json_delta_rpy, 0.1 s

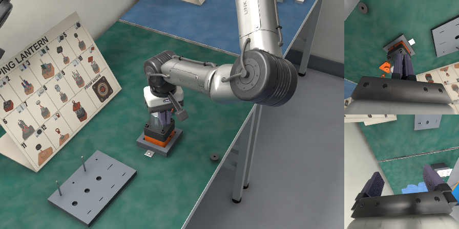R 576 -150 359, 0 0 -100, 0 100 0, 94. L 224 133 150, 0 0 -100, 71 -70 0, 4. Base. Camera 1008 584 1046, -63 -34 -70, -47 88 -1

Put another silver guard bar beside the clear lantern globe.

{"left": {"position": {"x": 0.3, "y": 0.4, "z": -1.5}, "grip": 0.00}}
